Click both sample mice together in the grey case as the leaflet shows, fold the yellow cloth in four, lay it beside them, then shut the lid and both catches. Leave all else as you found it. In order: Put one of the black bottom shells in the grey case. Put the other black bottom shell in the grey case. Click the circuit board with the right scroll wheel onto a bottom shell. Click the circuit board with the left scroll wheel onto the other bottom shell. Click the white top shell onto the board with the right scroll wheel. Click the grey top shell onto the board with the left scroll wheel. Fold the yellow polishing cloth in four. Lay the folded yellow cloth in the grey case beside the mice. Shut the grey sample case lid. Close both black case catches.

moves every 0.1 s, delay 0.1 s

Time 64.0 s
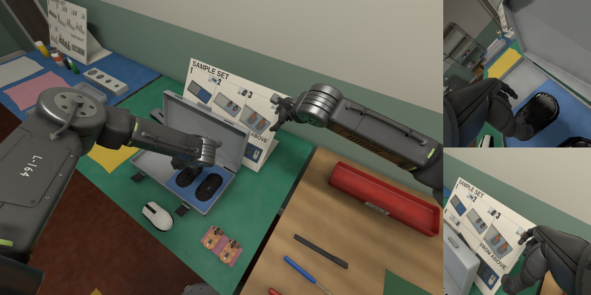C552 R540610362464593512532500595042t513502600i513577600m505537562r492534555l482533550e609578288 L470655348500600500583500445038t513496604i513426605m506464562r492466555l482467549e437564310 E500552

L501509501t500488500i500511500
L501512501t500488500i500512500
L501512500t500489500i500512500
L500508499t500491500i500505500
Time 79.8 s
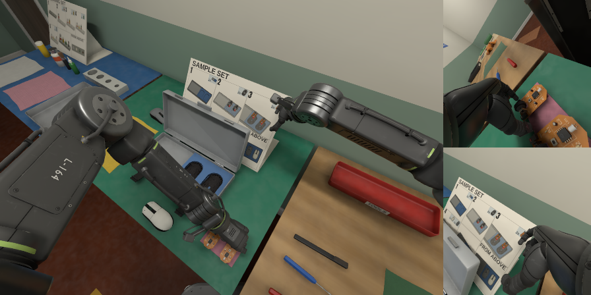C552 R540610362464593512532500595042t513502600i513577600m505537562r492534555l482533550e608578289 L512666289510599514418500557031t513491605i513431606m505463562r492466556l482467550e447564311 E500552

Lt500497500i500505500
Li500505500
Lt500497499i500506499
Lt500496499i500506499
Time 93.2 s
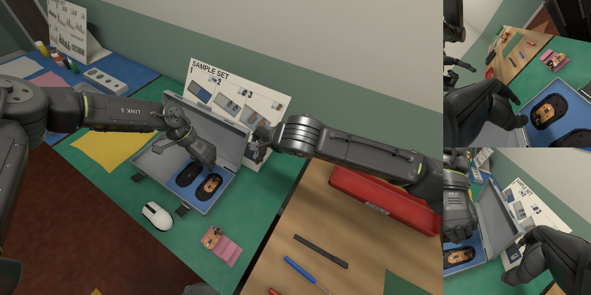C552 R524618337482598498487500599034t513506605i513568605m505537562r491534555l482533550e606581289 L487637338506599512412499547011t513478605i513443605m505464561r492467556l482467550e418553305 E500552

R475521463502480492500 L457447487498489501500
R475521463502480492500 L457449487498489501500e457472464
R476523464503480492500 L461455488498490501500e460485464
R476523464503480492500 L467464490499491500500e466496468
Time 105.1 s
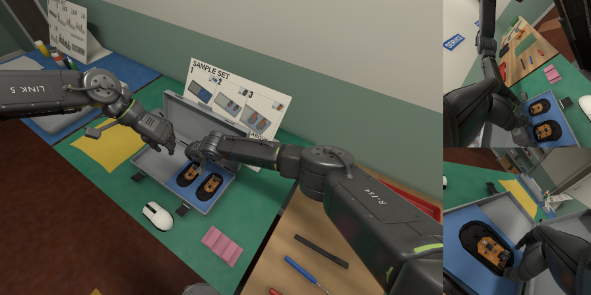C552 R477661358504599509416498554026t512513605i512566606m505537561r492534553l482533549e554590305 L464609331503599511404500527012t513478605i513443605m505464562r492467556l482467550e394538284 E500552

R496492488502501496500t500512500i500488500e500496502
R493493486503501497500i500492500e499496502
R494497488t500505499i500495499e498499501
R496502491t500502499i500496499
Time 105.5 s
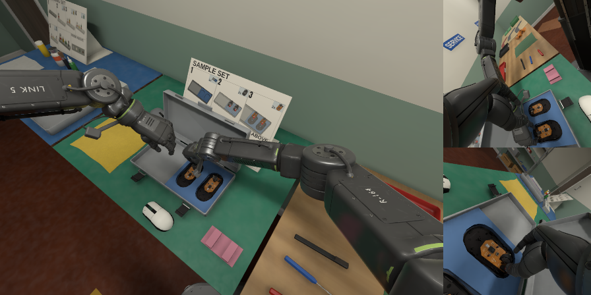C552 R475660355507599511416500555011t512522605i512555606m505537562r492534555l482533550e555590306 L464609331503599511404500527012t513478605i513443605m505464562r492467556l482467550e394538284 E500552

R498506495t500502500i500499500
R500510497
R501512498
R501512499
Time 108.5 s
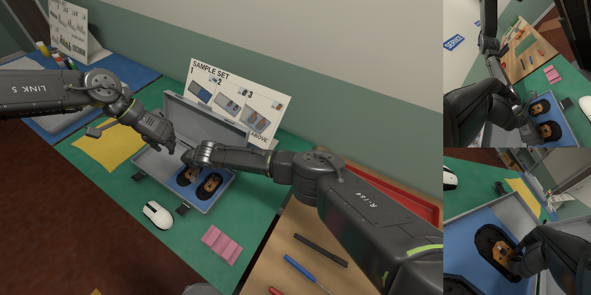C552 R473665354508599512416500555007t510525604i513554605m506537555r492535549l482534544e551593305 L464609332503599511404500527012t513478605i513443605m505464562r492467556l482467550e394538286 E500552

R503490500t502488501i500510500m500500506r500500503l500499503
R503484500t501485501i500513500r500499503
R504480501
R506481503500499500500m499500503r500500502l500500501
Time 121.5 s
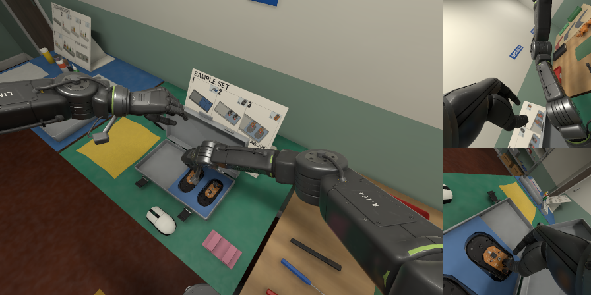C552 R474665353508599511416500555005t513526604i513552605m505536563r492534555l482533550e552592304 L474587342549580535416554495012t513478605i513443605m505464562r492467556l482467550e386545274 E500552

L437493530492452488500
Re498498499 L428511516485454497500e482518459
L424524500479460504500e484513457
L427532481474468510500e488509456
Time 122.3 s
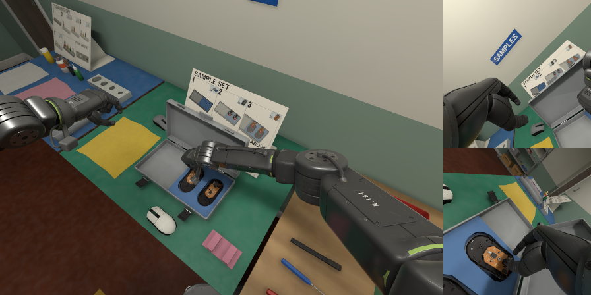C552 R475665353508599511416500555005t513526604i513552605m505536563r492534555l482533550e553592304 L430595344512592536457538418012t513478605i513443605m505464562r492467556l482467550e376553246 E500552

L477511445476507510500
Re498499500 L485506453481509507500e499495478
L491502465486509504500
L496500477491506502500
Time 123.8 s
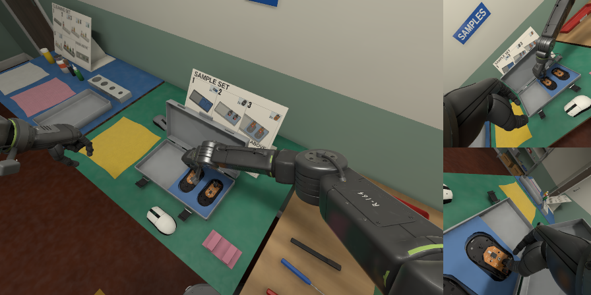C552 R475666353508599511416500555005t513526604i513552605m505536563r492534555l482533550e552592304 L419601319500600500445500416012t513478605i513443605m505464562r492467556l482467550e375552232 E500552

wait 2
Lt500501500i500498500m500500501
Lt500509502i500489502m499499512
Lt500520501i502479501m499487530
Lt500528499i505473499m498460540
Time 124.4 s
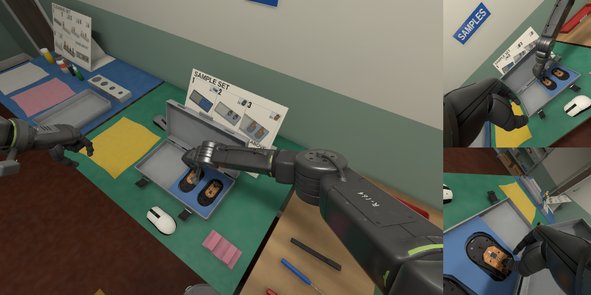C552 R475666353508599511416500555005t513526604i513552605m505536563r492534555l482533550e552592304 L419601318500600500445500416015t513480605i513440606m505464565r492467556l482467550e375552232 E500552

Lt500525497i505479497m500450531
Li505487497m501462514
Lm502478502
hold
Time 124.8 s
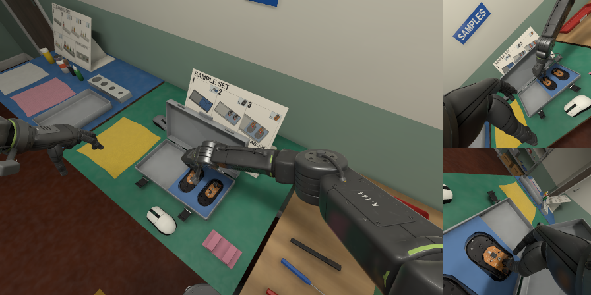C552 R475666353508599511416500555005t513526604i513552605m505536563r492534555l482533550e552592304 L419601318500600500445500416080t513508604i518413605m504419606r492467556l482467550e375552232 E500552

Li501499500
R501501499t500497500i500504500 L502500499t500495501i501505501m500502499
R501518499t500496500i500505500 L509504496m500504499
R500535498 L518511493500501500500t500495501i500505501m500505500
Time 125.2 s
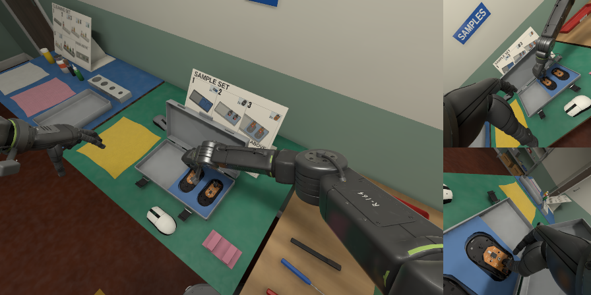C552 R475666353508599511416500555006t513526604i513552605m505536563r492534555l482533550e552592304 L419601318500600500445500416081t513510603i520412604m506411605r492467556l482467550e375552232 E500552

R500525498 L528521490t500495501i500503501m500501501
R500498498t500499500 L536529487t500499500i500501500m500502500
R501471499 L541537485500501500500m500501500
R503458499 L543542485
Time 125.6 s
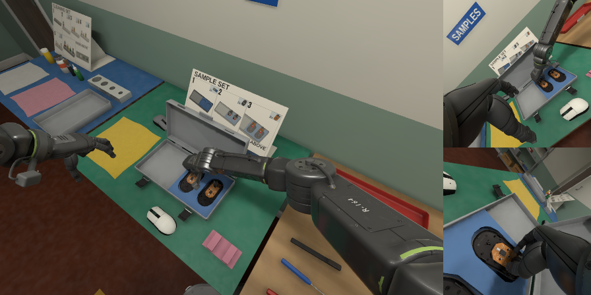C552 R474673353508599511416500555011t513523604i513556605m505536563r492534555l482533550e549596302 L427607316500600500445500417075t513504605i520417606m505415605r492467556l482467550e375553235 E500552

R511455496 L540547486500502500500i500499500
R520456493500501501500e537480511 L536551487
R533458489499502500500 L530554488501502500500
R543458486499502500500 L526556490
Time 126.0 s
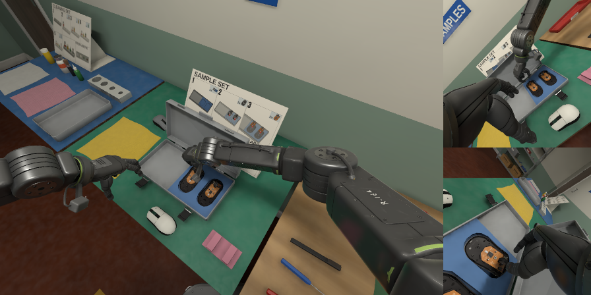C552 R477659352507599512417499555011t513522604i513556605m505536563r492534555l482533550e558590306 L441623312500600499443499418075t513504604i520416605m505416605r492467556l482467550e375557244 E500552

R550460484498502500500 L521558492501502500500
R553462483498502501500 L517560493
R554464483498503501500 L512557495
R555465482 L507551496
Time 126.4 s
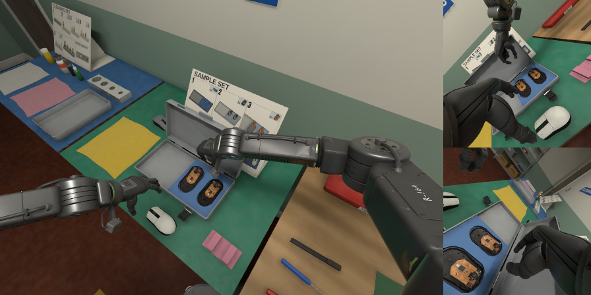C552 R492645348507599511418499557011t513522604i513556605m505536563r492534555l482533550e578583306 L448643310500600500442500419075t513504604i520416605m505416605r492467556l482467550e378566254 E500552

R555466482499502500500e554475481 L503541497
R556467481498502500500e551473478 L502530498500501500500
R556467482498503500500e550471474 L501517499
R556468482498503500500 L501507499
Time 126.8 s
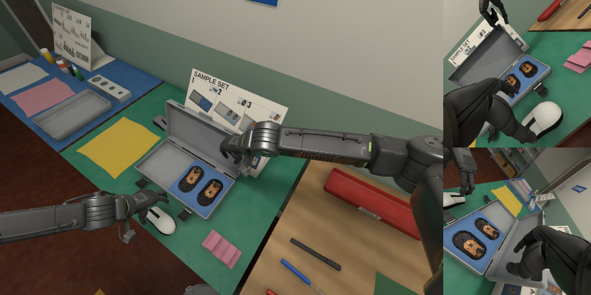C552 R511633343506599510420499560011t513522604i513556605m505536563r492534555l482533550e597576300 L450659309500600500441500419075t513504604i520416605m505416605r492467556l482467550e381575258 E500552

R556468482
R556468482498502500500
R557468482498502501500
R556469482498503501500
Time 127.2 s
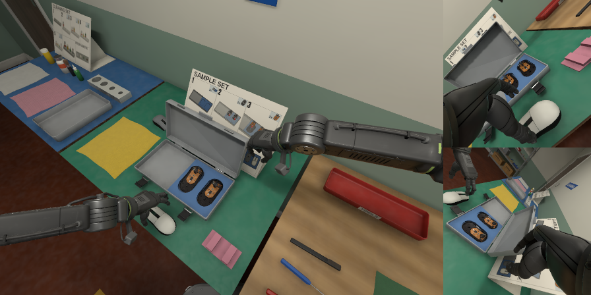C552 R530622337506599509422499562011t513522604i513556605m505536563r492534555l482533550e613567288 L450661309500600500441500419075t513504604i520416605m505416605r492467556l482467550e382576259 E500552

R550473484
R541478486499502500500
R526485491
hold
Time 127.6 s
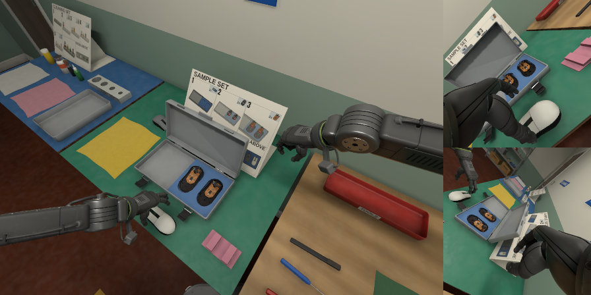C552 R547612333505600508423499564011t513522604i513556605m505536563r492534555l482533550e625560273 L450661309500600500441500419075t513504604i520416605m505416605r492467556l482467550e382576259 E500552

hold
hold
hold
hold
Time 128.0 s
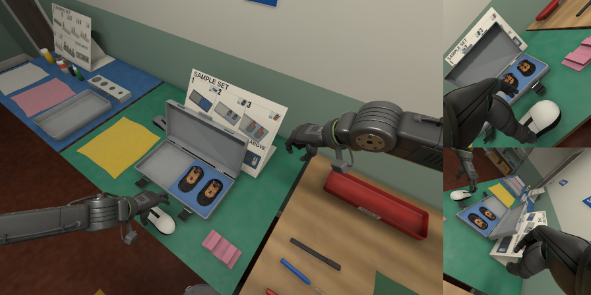C552 R551610332506600507424500565011t513522604i513556605m505536563r492534555l482533550e626559270 L450661309500600500441500419075t513504604i520416605m505416605r492467556l482467550e382576259 E500552

hold
L500500499
L499500500
hold
L499500499
hold
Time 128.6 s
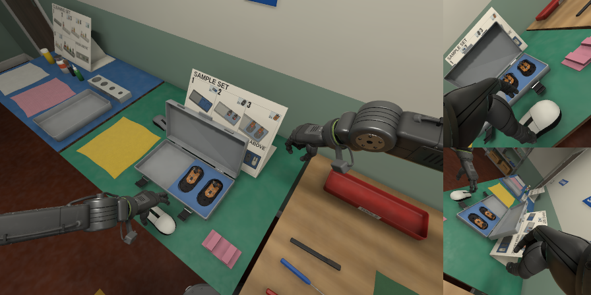C552 R551610332506600507424500565011t513522604i513556605m505536563r492534555l482533550e626559270 L450661309500600500441500419075t513504604i520416605m505416605r492467556l482467550e382576259 E500552

hold
hold
L500508499
L500517499
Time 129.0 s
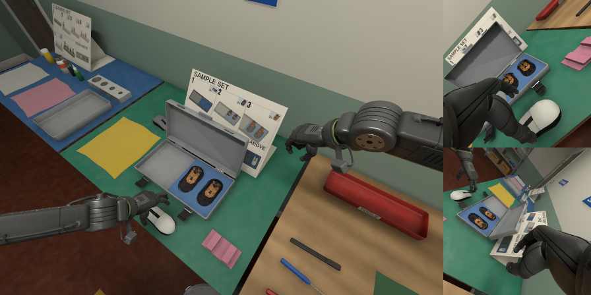C552 R551610332506600507424500565011t513522604i513556605m505536563r492534555l482533550e626559270 L450662309500600500441500419075t513504604i520416605m505416605r492467556l482467550e382576259 E500552

L500528499
L499534499e510519506
L499533499e510519505
L499529499501499501500e509517503
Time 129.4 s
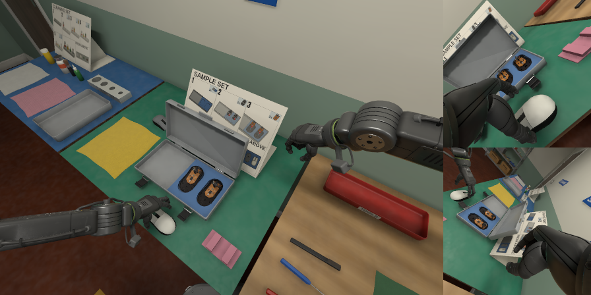C552 R551610332506600507424500565011t513522604i513556605m505536563r492534555l482533550e626559270 L449671309500600500441500419075t513504604i520416605m505416605r492467556l482467550e384581260 E500552

L500521498
L500513499
L500506499
L500503499500500500500
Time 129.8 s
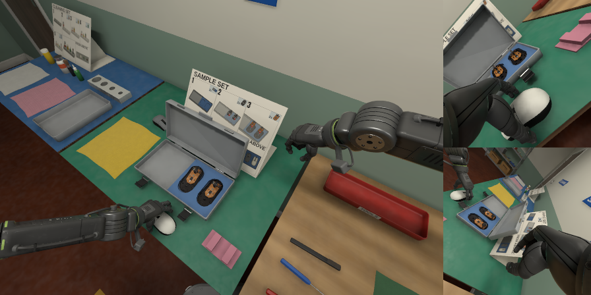C552 R551611332506600507424500565011t513522604i513556605m505536563r492534555l482533550e626559270 L449679309500600500441500419075t513504604i520416605m505416605r492467556l482467550e387586261 E500552

hold
L500500499
hold
Lt500497500i500503500m500503500
Lt500494500i500505500m500505500
Li500505500m500505500
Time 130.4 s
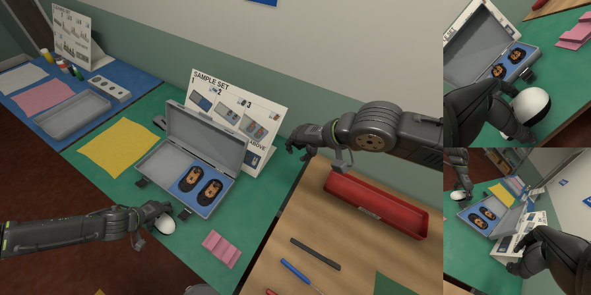C552 R551611332506600507424500565011t513522604i513556605m505536563r492534555l482533550e626559270 L449679309500600500441500419074t513504604i520417605m505417605r492467556l482467550e387586261 E500552

Lt500495500i500505500m500505500
Lt500495500i500505500m500505500
Lt500494500i500505500m500505500
Li500505500m500505500
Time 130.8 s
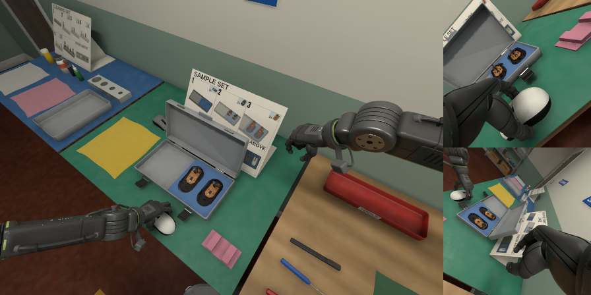C552 R551611332506600507424500565011t513522604i513556605m505536563r492534555l482533550e626559270 L449679309500600500441500419061t513497604i520424605m505423605r492467556l482467550e387586261 E500552

Lt500495500i500505500m500505500
Lt499500500i500501500m500505500
Lt500497500i500501500m500501500
Lt500491500i499503500m500502500r500500499l500500499
Lt501485499i499506500m500504499r500500497l501500498
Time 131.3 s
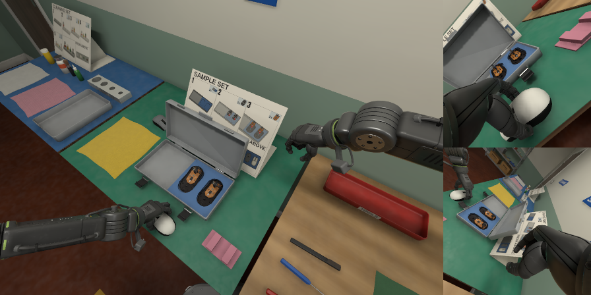C552 R551611332506600507424500565011t513522604i513556605m505536563r492534555l482533550e626559270 L449679309500600500441500419055t513495604i520427605m505428605r492467556l482467550e387586261 E500552

Lt501484499i499507500m500506499
Li500508500m500507499l501500498
L500499499i500509500m500508499r500500498l500500498
L501497499r500500498
L501494499r500500498l500500498
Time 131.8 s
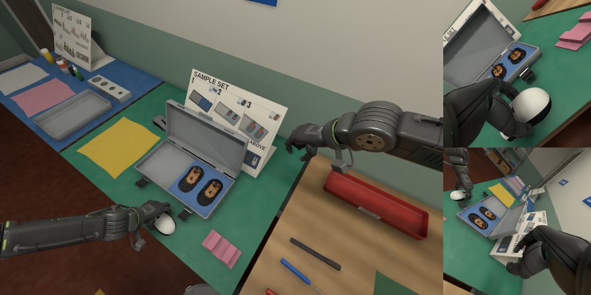C552 R551611332506600507424500565011t513522604i513556605m505536563r492534555l482533550e626559270 L449679309500600500441500419053t513493604i520427605m505428605r492467553l483467547e387586261 E500552

L501490499
L500486499t501485499i499508500r500500498l500499498
L500480499
L500475499
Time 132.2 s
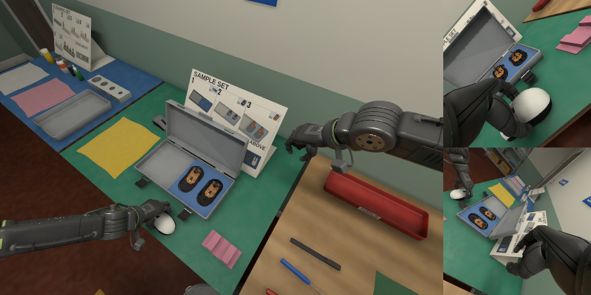C552 R551611332506600507424500565011t513522604i513556605m505536563r492534555l482533550e626559270 L450676309500600500441500419052t513493604i520428605m506428605r492467551l482467545e386585261 E500552

L500475499r500499498l500499499
L500478499
L500485499
hold
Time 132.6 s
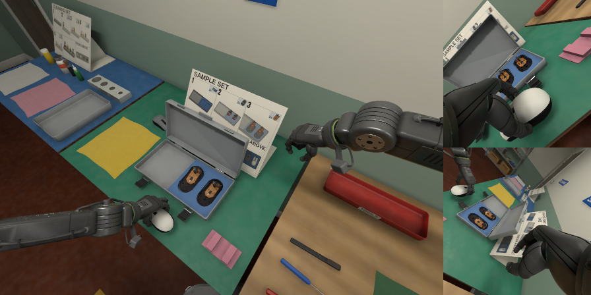C552 R551611332506600507424500565011t513522604i513556605m505536563r492534555l482533550e626559270 L450668309500600500442500419052t513493604i520428606m506428605r492466548l482466544e383580260 E500552

hold
Lm499507499r499499499l500499499
hold
L500499499500501500500
L501495500500504500500
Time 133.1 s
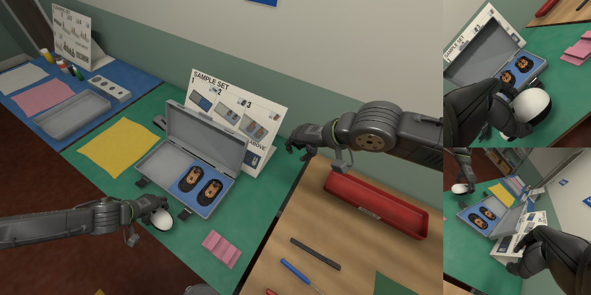C552 R551611332506600507424500565011t513522604i513556605m505536563r492534555l482533550e626559270 L449666309500600500441500419052t513493604i520428606m505428605r491465547l482465543e383579260 E500552

L503489501500508500500
L507484504501514500500
L512481506501518501500
L517481509501521501500
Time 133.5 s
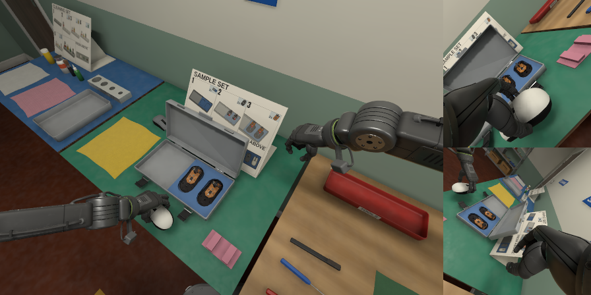C552 R551611332506600507424500565011t513522604i513556605m505536563r492534555l482533550e626559270 L451663310499600501433500426052t513493604i520428606m505428605r491465547l482465543e383576261 E500552

L522483512500523501500e512478537
L524487514500524500500e518474545
L525489515500524501500e525472550
L525491515501524501500e531470551
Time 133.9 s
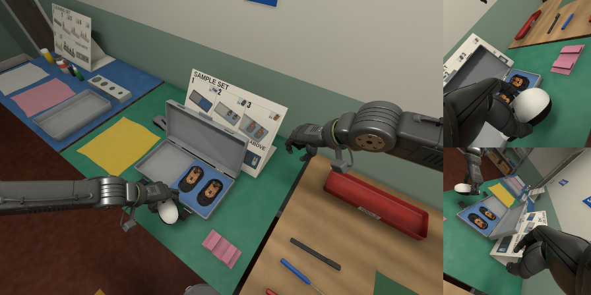C552 R551611332506600507424500565011t513522604i513556605m505536563r492534555l482533550e626559270 L458657314499600501415500447052t513493604i520428606m505428605r491465547l482465543e386569272 E500552

L526493514501524501500e539467553
L523494514501521501500e543464550
L519496514501518501500e533480534
L518496513501516501500
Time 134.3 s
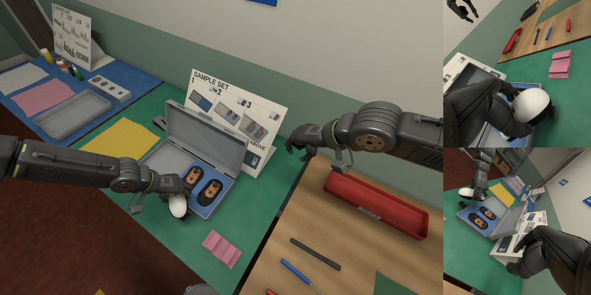C552 R551611332506600507424500565011t513522604i513556605m505536563r492534555l482533550e626558270 L466655320499600503404499473052t513493604i520428606m505428605r491465547l482465543e397559289 E500552

L521497512501518500500
R499499498 L524497511501521500500
L525498513501523499500
L526499514501524499500
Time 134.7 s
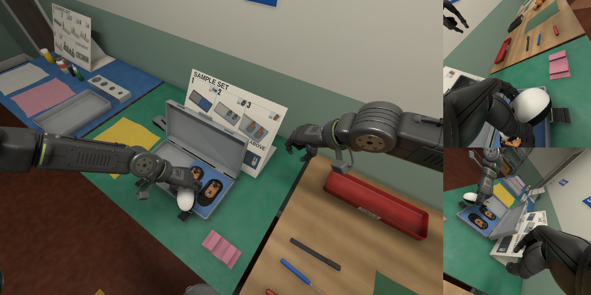C552 R551611331506600507424500565011t513522604i513556605m505536563r492534555l482533550e626559270 L474655325498600504400498495052t513493604i520428606m505428605r491465547l482465543e402562294 E500552

L527501515501524499500
L527503515501524499500
L526506515502524499500e535517516
L524509514502523500500e539518516
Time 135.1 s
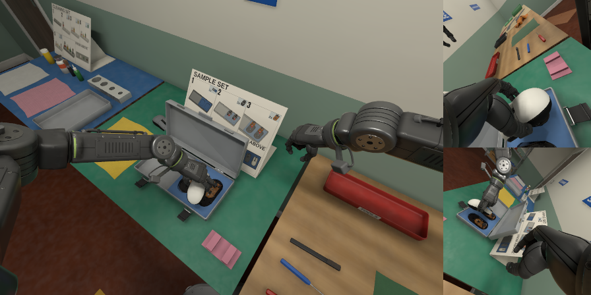C552 R551611331506600507424500565011t513522604i513556605m505536563r492534555l482533550e626559270 L483655331500600505403499524052t513493604i520428606m505428605r491465547l482465543e410571298 E500552

L520512512502521500500e538518513
L515515509501519500500e534519508
L509514505501515499500e527516505
L504512501501511500500
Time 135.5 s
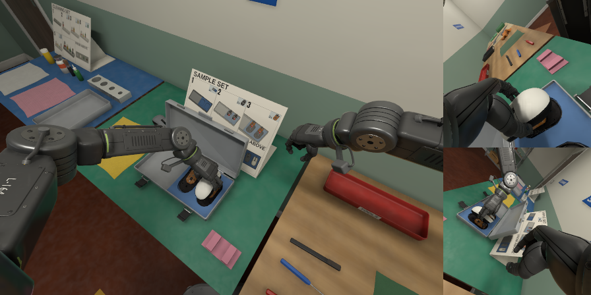C552 R551610331506600507424500565011t513522604i513556605m505536563r492534555l482533550e626558270 L489660335502600506412499547052t513493604i520428606m505428605r491465547l482465543e422577302 E500552

L501507500501506500500
L499503498501503500500
L499500499t500485499m501506499r500499500
hold
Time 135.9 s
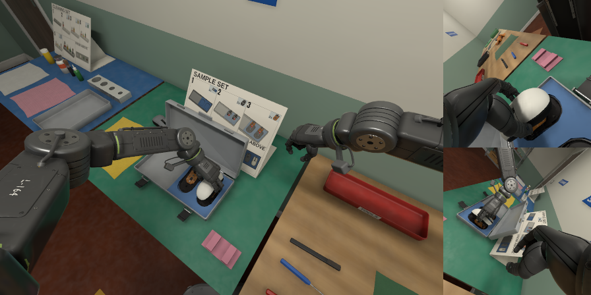C552 R551611331506600507424500565011t513522604i513556605m505536563r492534555l482533550e626558270 L490663336503600506416499554052t513493604i520428606m505428605r491465547l482465543e426580303 E500552

hold
hold
hold
L498500500
hold
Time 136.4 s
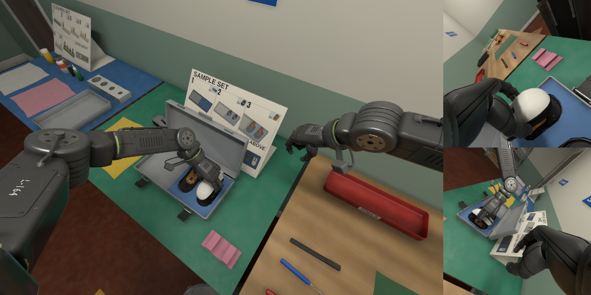C552 R551611331506600507424500565011t513522604i513556605m505536563r492534555l482533550e626558270 L490662336503600507416499554052t512493604i520428606m506428605r491464547l482464543e426580303 E500552

hold
hold
L499505498
L499511498
L499517498
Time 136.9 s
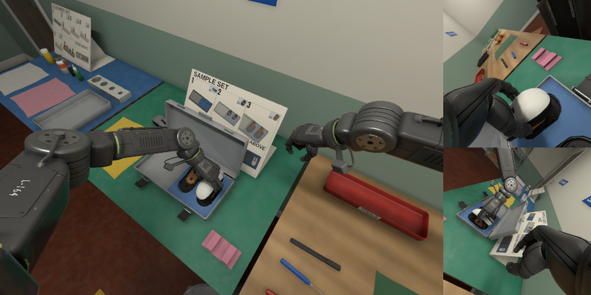C552 R551611331506600507424500565011t513522604i513556605m505536563r492534555l482533550e626558270 L490663336503600507416499554052t512493604i520428606m506428605r491464547l482464543e427580303 E500552

L499519498
L499517498
L499514498
L499510498
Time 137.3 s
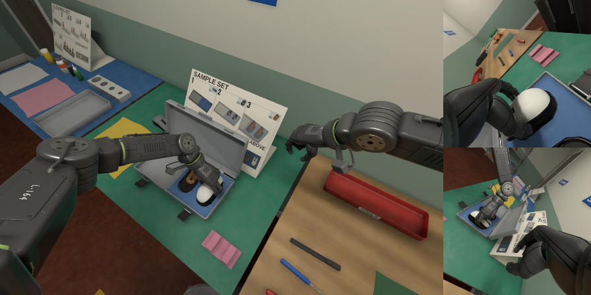C552 R551611331506600507424500565011t513522604i513556605m505536563r492534555l482533550e626558270 L490669336503600506416499554052t512493604i520428606m506428605r491464547l482464543e429585302 E500552

L499508499t502485499m499507500
L499506499
L499504499
L498502497
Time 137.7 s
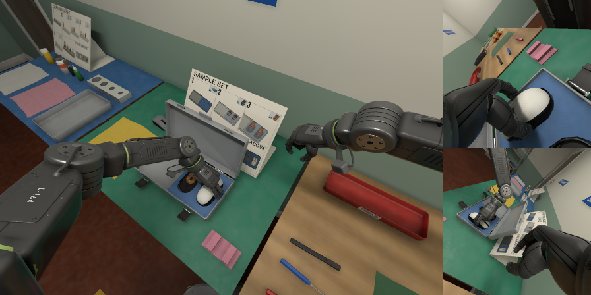C552 R551611331506600507424500565011t513522604i513556605m505536563r492534555l482533550e626558270 L490673336503600506416499554052t513493605i520428606m505428606r491464547l482464543e431587301 E500552

L497500496500500501500
L496500495499499501500
L495500495498498501500
L496502497497497502500
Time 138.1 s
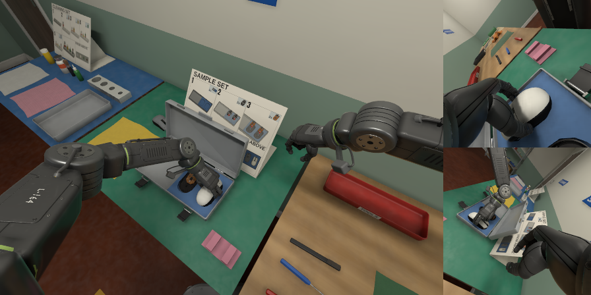C552 R551611331506600507424500565011t513522604i513556605m505536563r492534555l482533550e626558270 L489673335502600506416498554052t513493605i520428606m505428606r491464547l482464543e430587301 E500552

L497503498496498503500
L498503499495500504500
L499503498495502504500
L500502497495503503500
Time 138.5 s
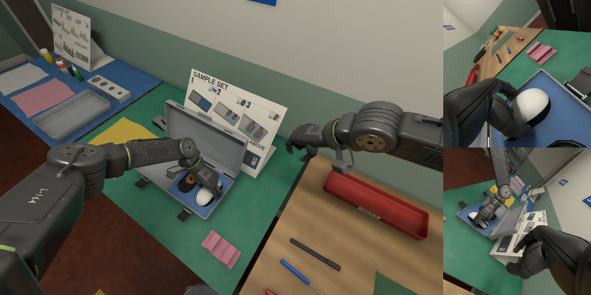C552 R551611331506600507424500565011t513522604i513556605m505536563r492534555l482533550e626558269 L488674334499600502414499552052t511493604i519427606m504428606r491464547l482464543e432588301 E500552

L500502497496504502500
L501502496497505502500
L500502496498505501500
L501501496499505501500
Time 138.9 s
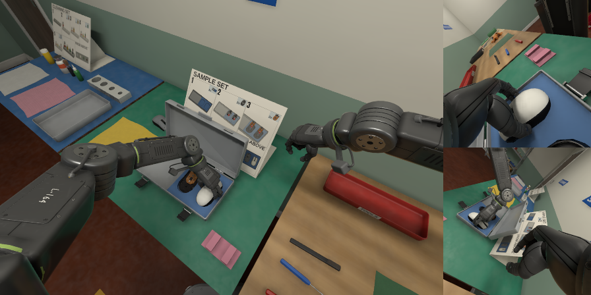C552 R551611331506600507424500565011t513522604i513556605m505536563r492534555l482533550e626558270 L489675334496600497417499555052t511493604i519428606m504428606r491464547l482464543e437589302 E500552

L501500496500505500500
L500500496500504500500
L500501496500502500500
L498502498501497499500
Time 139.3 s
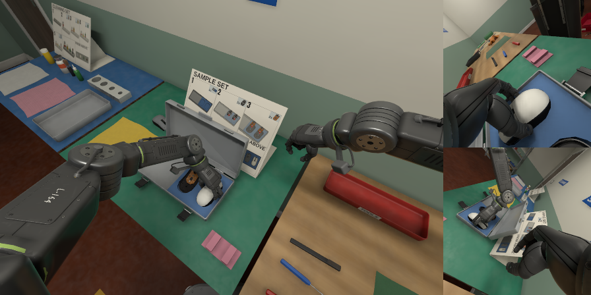C552 R551611331506600507424500565011t513522604i513556605m505536563r492534555l482533550e626558269 L490675334496600497420498559052t513494605i519429606m504430606r491464547l482464543e439589302 E500552

L497502499502494499500i501506500m501504499
L497501500502494499500
hold
L498501499
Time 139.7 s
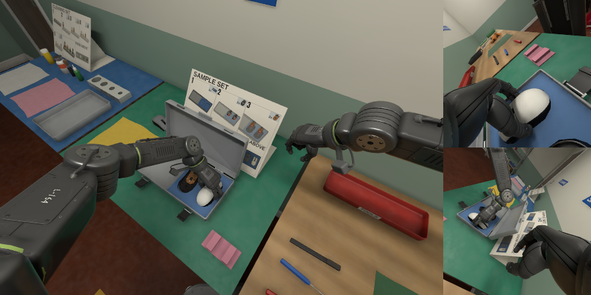C552 R551610331506600507424500565011t513522604i513556605m505536563r492534555l482533550e626558270 L489675335497600498417498555053t512494605i520428606m505429606r491464547l482464543e437589302 E500552

Lm499507499e503499501
hold
hold
hold
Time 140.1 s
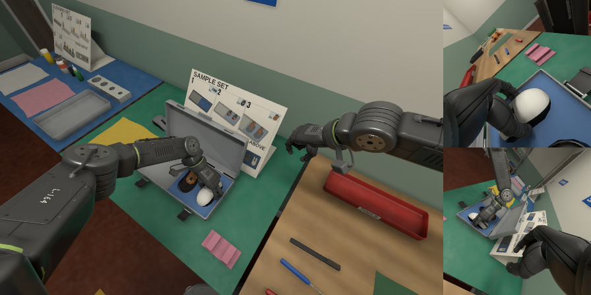C552 R551611331506600507424500565011t513522604i513556605m505536563r492534555l482533550e626559270 L489675335497600498416498554053t512493605i520428606m505428605r491464547l482464543e437589302 E500552

L498500500500501499500t502488499i500505499m500505499
L499499500500501498500t501496500i500502500m500502500
L499498500t500501500i500499500m500499500
L499496500t499502500m500499500
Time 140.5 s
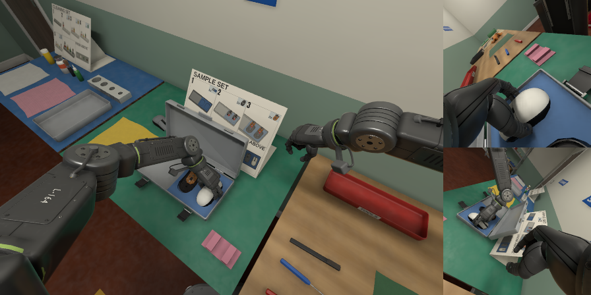C552 R551611331506600507424500565011t513522604i513556605m505536563r492534555l482533550e626559270 L489675335498600498417500555054t513494605i520427605m505428605r491464547l482464543e437589302 E500552

L499492499t499502500i500498500m500498500
L499488499t500503500i500498500m500498500
L499490498t500505500i500496500m500495500r500501501l500501501
Lr500501504l500500502
